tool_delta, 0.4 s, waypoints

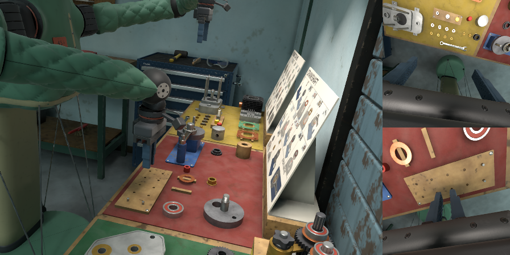R -74 398 781, 0 100 0, -28 0 -96, 16. L 58 113 1374, 0 100 0, -20 0 -98, 110. Base. Camera 475, 4 35 94, 99 -11 0

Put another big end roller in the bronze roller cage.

R497584534500500493500 L500500500 B500500500
